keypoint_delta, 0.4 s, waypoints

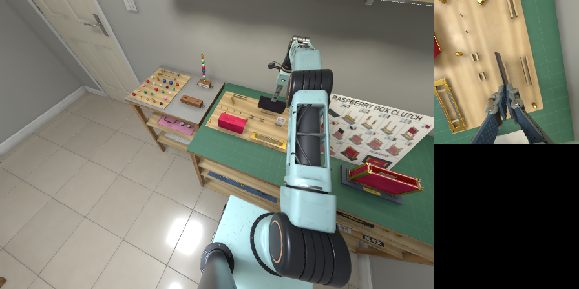R 336 578 669, 1 100 5, 39 -6 92, 2. Base. Camera 720, 0 85 52, 100 0 0

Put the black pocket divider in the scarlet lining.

R490344459524483592520471580 B500500500
